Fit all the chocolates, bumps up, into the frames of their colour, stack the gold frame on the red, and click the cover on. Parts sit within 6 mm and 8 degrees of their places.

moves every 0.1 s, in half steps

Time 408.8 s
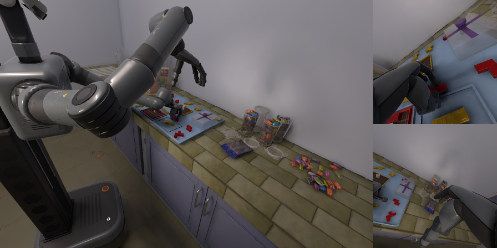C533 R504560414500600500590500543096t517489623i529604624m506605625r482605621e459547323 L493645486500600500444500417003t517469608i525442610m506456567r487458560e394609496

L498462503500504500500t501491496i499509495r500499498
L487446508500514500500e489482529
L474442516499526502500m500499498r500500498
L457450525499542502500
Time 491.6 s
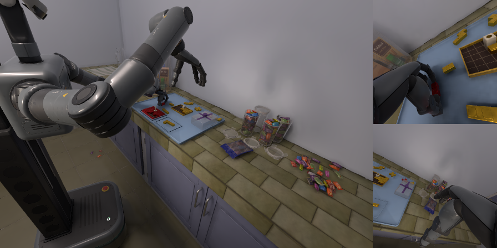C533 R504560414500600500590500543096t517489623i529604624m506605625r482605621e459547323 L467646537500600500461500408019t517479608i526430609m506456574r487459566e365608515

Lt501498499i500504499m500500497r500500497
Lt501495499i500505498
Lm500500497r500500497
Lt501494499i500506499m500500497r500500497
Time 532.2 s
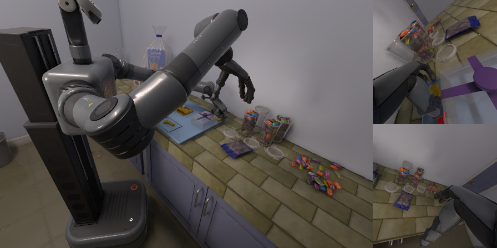C533 R541560384500600500599500517096t517489623i529604624m506605625r482605621e473547310 L566644491500600500414500551025t517482608i527425610m506456575r487460566e457590514

L500512500
L500506500
hold
Li500499500
Lt500497500i500503500
Lt500495500i500505500
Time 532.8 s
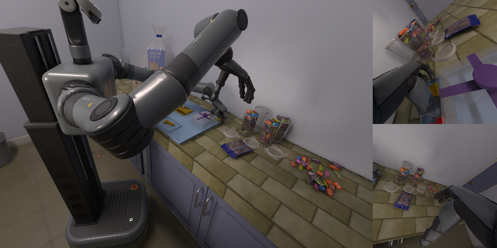C533 R541560384500600500599500517096t517489623i529604624m506605625r482605621e473547310 L566646491500600500414500551025t517482608i527425609m506456575r487460566e457590514

Lt500495500
Li500505500
Lt500498500i500505500
Lt500502500i500501500
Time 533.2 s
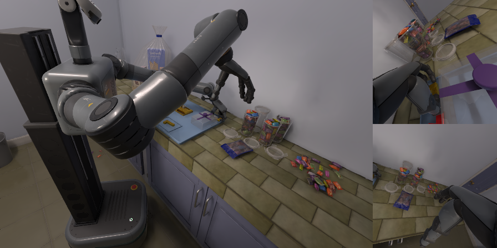C533 R541560384500600500599500517096t517489623i529604624m506605625r482605621e473547310 L566646491500600500414500551018t517478608i526432609m506456575r487460566e457590513

Lt500500499i500502499m500500499r500500499
Lt500498499m500500497r500500498
Li500502499r500500497
Lt501496499i500504499m500500497r500500497
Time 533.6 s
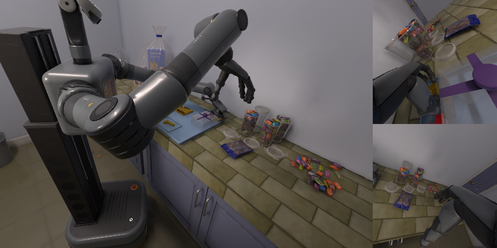C533 R541560384500600500599500517096t517489623i529604624m506605625r482605621e473547310 L566646491500600500414500551017t517478607i526432609m506456572r487460565e457590513

Lm500500497r500500497
Lt500497499m500500497r500499498
Li500505499r500499498
Lt500497499m500500498
Lt501496499i500506498m500500498r500499498
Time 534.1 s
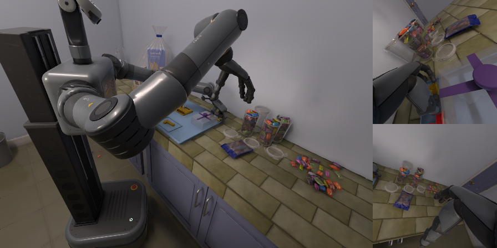C533 R541560384500600500599500517096t517489623i529604624m506605625r482605621e473547310 L566646491500600500414500551016t517477607i526432609m506456569r487459561e457590513

L500498500i499507497m500500497r500499498
L500482500
L497460501500496500500t501495499m500500497r500499498
L492440505500486500500
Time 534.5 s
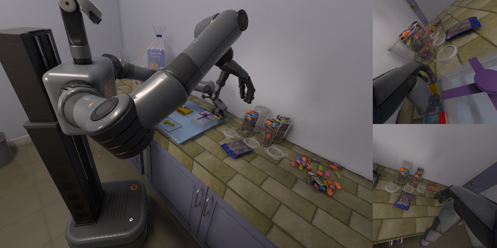C533 R541560384500600500599500517096t517489623i529604624m506605625r482605621e473547310 L565642491500600500414500550016t517477608i526432609m506456565r487458559e457589515

L483432513500474500500
L469440521500458500500
L457452529500444500500
L452468533500434500500e448486545
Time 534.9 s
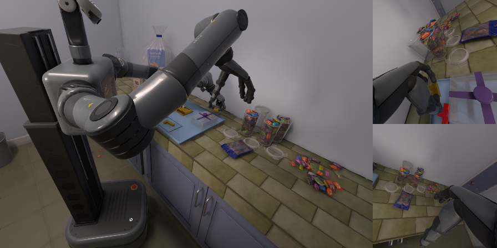C533 R541560384500600500599500517096t517489623i529604624m506605625r482605621e473547310 L559629496500600500403500522016t517477608i526432609m506456564r486457558e448586524

L449478535500430500500e455490535
L447488534500428500500
L449494535499426502500
L449498535499428502500
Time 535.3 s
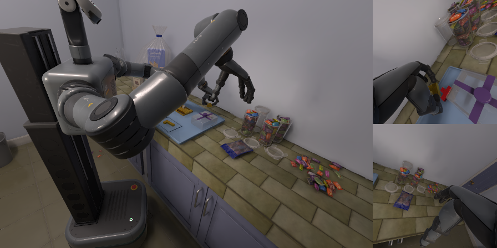C533 R541560384500600500599500517096t517489623i529604624m506605625r482605621e473547310 L548625504500600500405500468016t517477608i526432609m506456564r486457558e439585530

L449500535500428500500
L448500537500426500500
L448500537499426502500
L448502537501428503500e503504497
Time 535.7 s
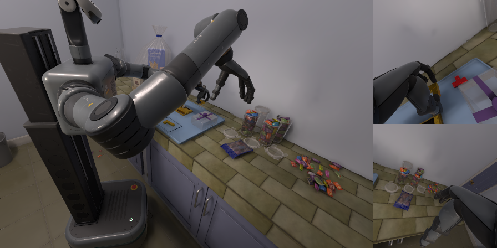C533 R541560384500600500599500517096t517489623i529604624m506605625r482605621e473547310 L536625512501600500436500423016t517477608i526432609m506456564r486457558e436588531

L448502537501428503500
L448500537499426502500
L449502535499426502500
L449502535499426502500e508486501
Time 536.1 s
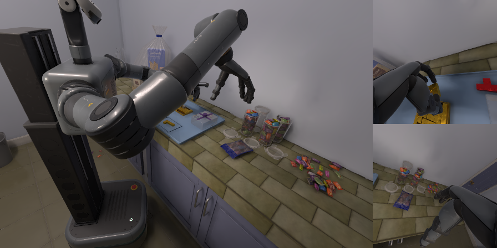C533 R541560384500600500599500517096t517489623i529604624m506605625r482605621e473547310 L525625520501600500486500401016t517477608i526432609m506456564r486457558e437590530

L449504535499428502500e506430519
L448502537499426502500e504404523
L445504540499424502500e505412515
L446514538499426502500e504436508
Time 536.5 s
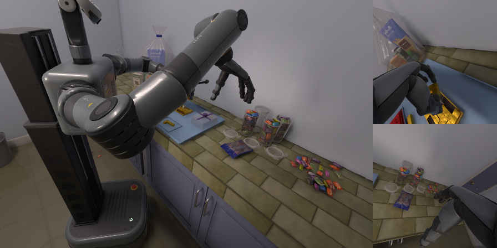C533 R541560384500600500599500517096t517489623i529604624m506605625r482605621e473547310 L514626528501600501540500408016t517477608i526432609m506456564r486457558e437574534

L449524535497430501500e501458504
L457538529497440501500e499478502
L468548523499456502500e503490499
L482550515499474502500e508502496
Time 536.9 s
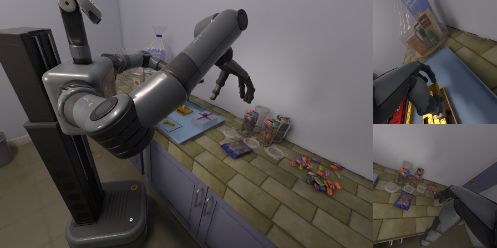C533 R541560385500600500599500517096t517489623i529604624m506605625r482605621e473546310 L504634534500600500575500434016t517477608i526432609m506456564r486457558e437568534

L492542505500488500500
L497524501
L498508499
hold
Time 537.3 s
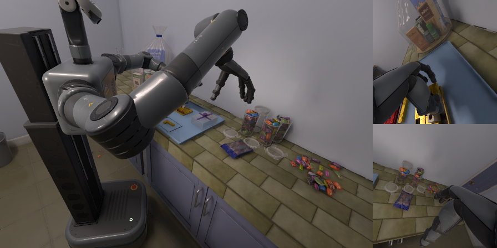C533 R541560384500600500599500517096t517489623i529604624m506605625r482605621e473547310 L503640535500600500579500438016t517477608i526432609m506456564r486457558e438569534

hold
hold
L501502498
L501504498
L501508498
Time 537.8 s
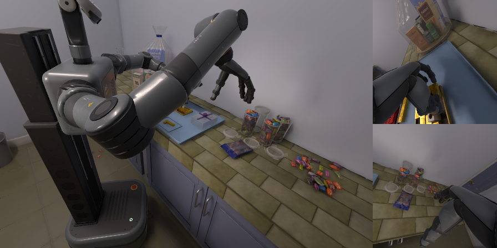C533 R541560384500600500599500517096t517489623i529604624m506605625r482605621e473547310 L503641535500600500579500438016t517477608i526432609m506456564r486457558e438569534

L501508498
L499506496
L499504491
L497504490
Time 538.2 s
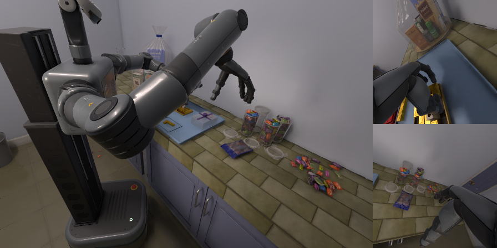C533 R541560384500600500599500517096t517489623i529604624m506605625r482605621e473547310 L503642534500600500579500438016t517477608i526432609m506456564r486457558e438570534

L498504493
L499506497
L499508504
L500506506
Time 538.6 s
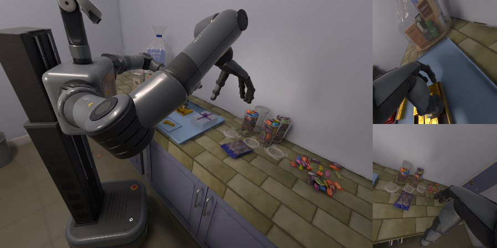C533 R541560384500600500599500517096t517489623i529604624m506605625r482605621e473547310 L503644533500600500579500438016t517477608i526432609m506456564r486457558e438571534

L501504504
L500504500
L498504499
L500502500
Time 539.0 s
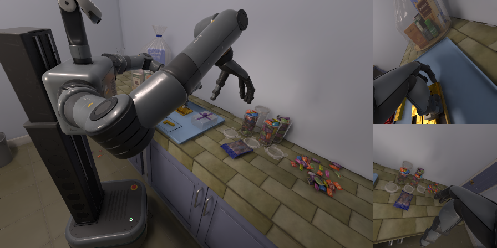C533 R541560384500600500599500517096t517489623i529604624m506605625r482605621e473547310 L503645534500600500579500438016t517477608i526432609m506456564r486457558e438571534

hold
hold
Lt501496498i499505498r500500499
Lt501498499i500502499
Lt500501500i500499500r500500501
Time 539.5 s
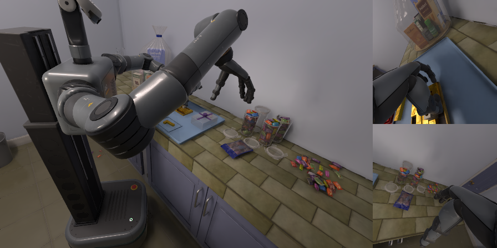C533 R541560384500600500599500517096t517489623i529604624m506605625r482605621e473547310 L503645534500600500579500438016t517477608i526432609m506456564r486457557e438571533

Lt500502500r500500501
Lt500503500i500498500
Lt500503500i500495500m500501505r500501504
Lm500501507r500502506
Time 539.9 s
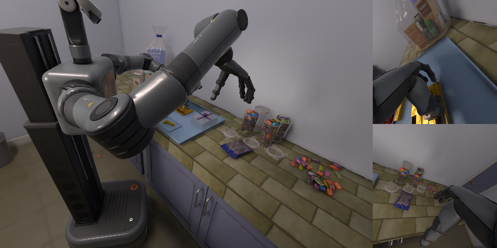C533 R541560384500600500599500517096t517489623i529604624m506605625r482605621e473547310 L503645534500600500579500438021t517480608i526429609m506457567r487458560e438571533

Lm500501507r500502506
Lm500499506r500501504
Lt500500499m500499504r500500503
L500496500r500500502
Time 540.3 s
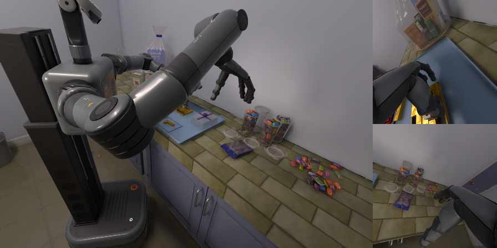C533 R541560384500600500599500517096t517489623i529604624m506605625r482605621e473547310 L503645534500600500579500438023t517481608i526427609m506456574r487460566e438571533

L500482500
L501466498500504500500
L508460495499516502500
L518464492499530502500t501498500i500503500
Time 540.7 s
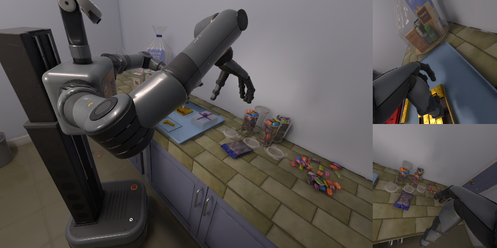C533 R541560384500600500599500517096t517489623i529604624m506605625r482605621e473547310 L505638533500600500573500432023t517481607i526427609m506456574r487460566e438569534

L529474485500546500500t500495500i499505500
L534486483500560500500
L537494480500566500500i500504500
L539498480498568499500t500498500e497488503
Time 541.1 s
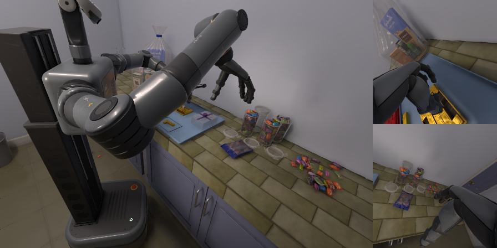C533 R541560384500600500599500517096t517489623i529604624m506605625r482605621e473547310 L512635529500600500536500407015t517476607i526433609m506456574r487460566e438567534

L539500480498570499500i500502500e494486506
L539500480500570500500t500501500e490490505
L539500480500568500500t500499500i500503499r500500499e489494507
L539500480498568499500i500501500r500500501e485492507
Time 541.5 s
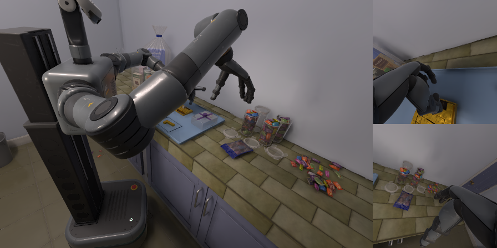C533 R541560384500600500599500517096t517489623i529604624m506605625r482605621e473546310 L521635524499600500484500401013t517475607i526435609m506456574r487460566e436565535

L539500480499570497500i500501500r500501500e479492510
L539500480499568497500t500499500i500499500r500500501e483494506
L539502480498568499500i500499500e485492507
L539500480498568499500
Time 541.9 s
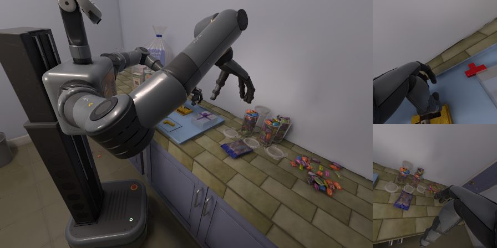C533 R541560384500600500599500517096t517489623i529604624m506605625r482605621e473547310 L530635520499600500436500423012t517473607i526434609m506456574r487460567e433563536

L538500482498568499500
L540500483498570499500
L540500483498570499500
L541500481499568497500
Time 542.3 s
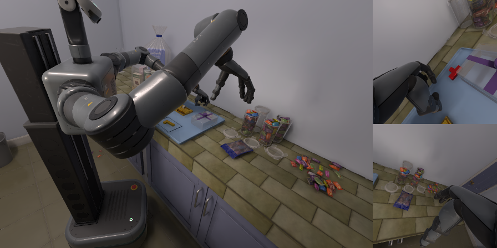C533 R541560384500600500599500517096t517489623i529604624m506605625r482605621e473546310 L538635515499600501406499466012t517473607i526434609m506456574r487460567e432563537

L541500481499568497500
L541500481498568499500
L540498483497566501500
L538498484500566500500
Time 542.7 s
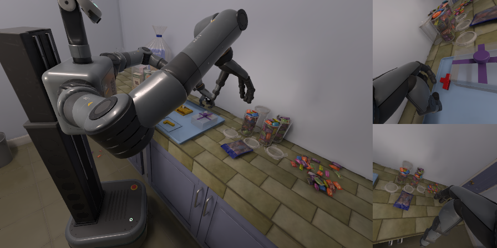C533 R541560384500600500599500517096t517489623i529604624m506605625r482605621e473546310 L546635512499600500401499510012t517473607i526434609m506456574r487460567e437563534

L538502484500566500500
L538504482500564500500
L533512480500558500500
L527522484500550500500
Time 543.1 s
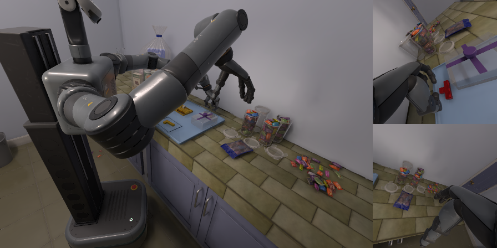C533 R541560384500600500599500517096t517489623i529604624m506605625r482605621e473546310 L555637507499600500419499558012t517473607i526434609m506456574r487460567e449568527

L516530491500532500500
L506532494501516498500
L501522498
L499508502500502500500
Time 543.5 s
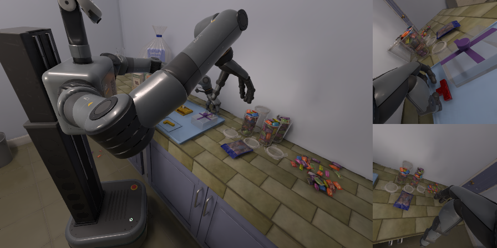C533 R541560384500600500599500517096t517489623i529604624m506605625r482605621e473546310 L557642506500600500426500567012t517473607i526434609m506456574r487460567e454574522

hold
hold
L500506500e503492499
L500512500e501500498
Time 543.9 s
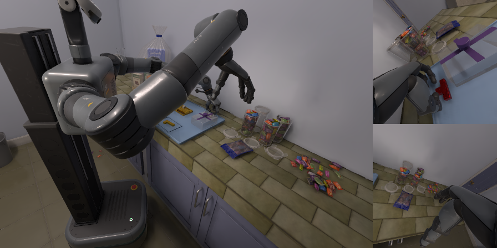C533 R541560384500600500599500517096t517489623i529604624m506605625r482605621e473546310 L557643506500600500426500568012t517473607i526434609m506456574r487460567e455573522

L500514500e499504497
L498514499e501506498
L499510502
L499508502
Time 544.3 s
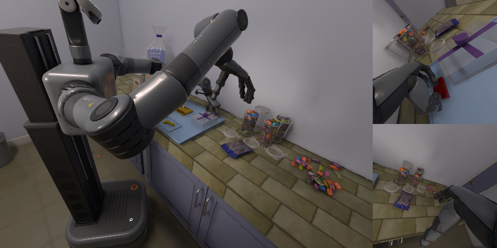C533 R541560384500600500599500517096t517489623i529604624m506605625r482605621e473547310 L557646506500600500426500568012t517473607i526434609m506456574r487460567e455574521

hold
hold
Lt500497500i500502500
Lt500495500i500505500
hold
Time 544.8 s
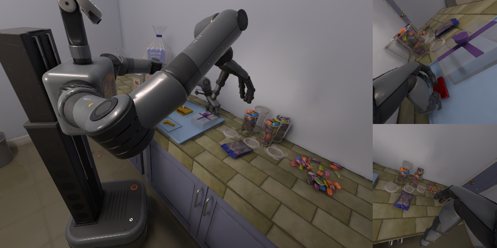C533 R541560384500600500599500517096t517489623i529604624m506605625r482605621e473547310 L557646506500600500426500568008t517471607i525436609m506456574r487460567e455575521

Li500505500
Li500505500
Lt500499500i500502500
Lt500500499i500501499r500500499
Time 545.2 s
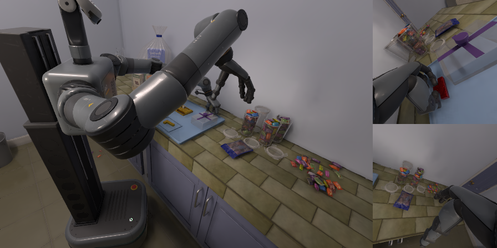C533 R541560384500600500599500517096t517489623i529604624m506605625r482605621e473547310 L557646506500600500426500568004t517469608i525441609m506456574r487460567e455575521

Lt501499498i500502498m500500498r500500497
Lm500500497
Lt501496499i500504499m500500497r500500497
Lt500497500m500500497r500500497
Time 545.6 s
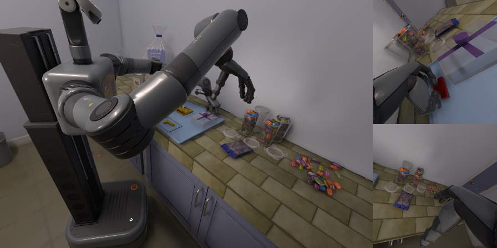C533 R541560384500600500599500517096t517489623i529604624m506605625r482605621e473547310 L557646506500600500426500568004t518469606i525441608m506456572r487460564e455575521

Lt500496500i500504499m500500497
Lt500495499i500505498m500500497r500499498
Lt500494498i499506497m500500497r500499498
Li499507497r500499498
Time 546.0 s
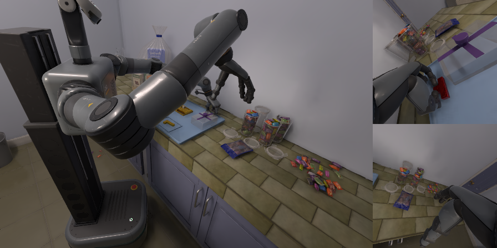C533 R541560384500600500599500517096t517489623i529604624m506605625r482605621e473547310 L557646506500600500426500568004t517469607i525441609m506456567r487459561e455575521

L500498500t500493497m500500498r500499497
L500480500t501492497i500508496m500499498
L500456500
L492428497m500500498r500499498
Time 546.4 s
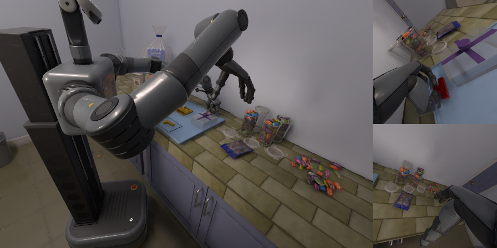C533 R541560384500600500599500517096t517489623i529604624m506605625r482605621e473547310 L556640506500600500426500568004t517469607i525442609m506455565r487458558e454572522

L478414490500498500500
Re500500500 L451424482500496500500e446446544
L424448474500496500500e425444549
L400474466498494499500
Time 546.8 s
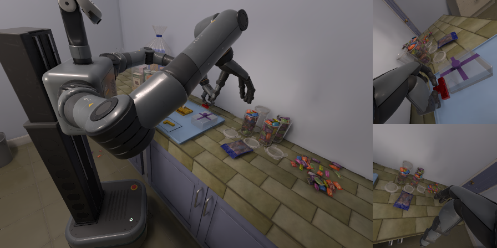C533 R541560384500600500599500517096t517489623i529604624m506605625r482605621e473547310 L544625502501600501424500565003t517469608i525442609m506456564r486457557e443561531

L385492458497494501500
L380500454499494502500
L382502455499494502500
L390514458497494501500
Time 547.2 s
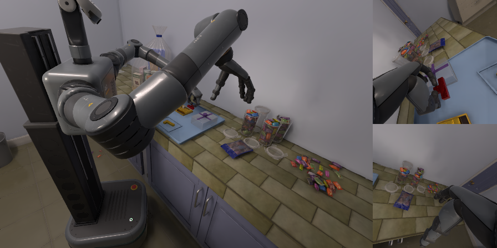C533 R541560384500600500599500517096t517489623i529604624m506605625r482605621e473547310 L518625493501600501421500561003t517469608i525442609m506456564r486457557e422553539

L402532464497494501500
L430558475
L459576485499498502500
L481570493499500502500
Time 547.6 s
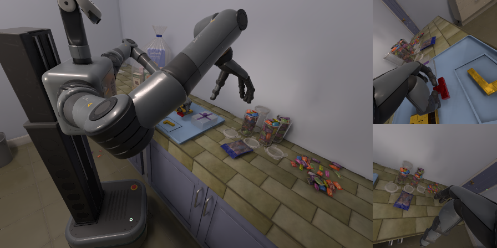C533 R541560384500600500599500517096t517489623i529604624m506605625r482605621e473547310 L505636488500600500419500559003t517469608i525442609m506456564r486457557e412553540

L494552498
L500528500
hold
hold
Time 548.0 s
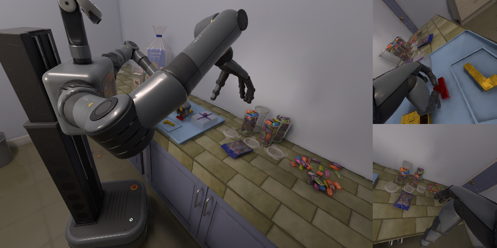C533 R541560384500600500599500517096t517489623i529604624m506605625r482605621e473547310 L505643488500600500419500559003t517469608i525442609m506456564r486457557e414557541

hold
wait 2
L500502500
L500506500
L500510500
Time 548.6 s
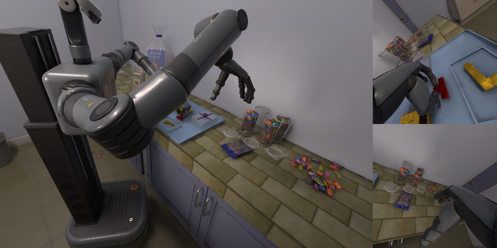C533 R541560384500600500599500517096t517489623i529604624m506605625r482605621e473547310 L505644488500600500419500559003t517469608i525442609m506456564r486457557e414557541

L500508500
L498506499e504494499
L498504499e503496499
L500502500e503500499
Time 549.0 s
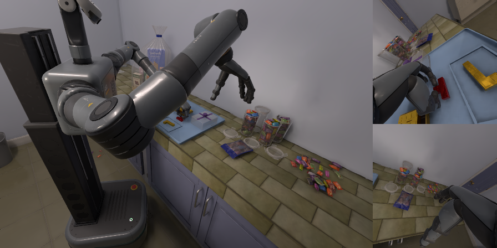C533 R541560384500600500599500517096t517489623i529604624m506605625r482605621e473547310 L505646488500600500419500559003t517469607i525442609m506456564r486457557e415557541

L500502500
hold
hold
hold
Lt501496499i500504498
